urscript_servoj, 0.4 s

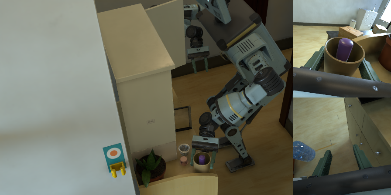R joints 129 12 -84 130 -114 54 48, 308 150 91, 11 75 -65, 99 -15 0, 50. L joints 7 116 -7 104 -161 68 124, 519 701 64, 49 84 -22, 86 -51 -1, 71. Torso joints 337. Camera 874 1625 1364, -13 -73 -67, -96 26 -10
servoj([2.2485, 0.2029, -1.4575, 2.2618, -1.9911, 0.9459, 0.8397]) # right
rq_move(138) # right
servoj([0.1168, 2.0301, -0.1182, 1.8209, -2.8172, 1.1876, 2.1705]) # left
rq_move(90) # left
set_torso([0.337])

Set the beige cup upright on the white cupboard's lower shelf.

servoj([2.2492, 0.2032, -1.4566, 2.2631, -1.9911, 0.9465, 0.8406]) # right
servoj([0.3372, 2.0866, -0.2510, 1.9558, -2.8147, 1.1323, 2.1319]) # left
rq_move(98) # left
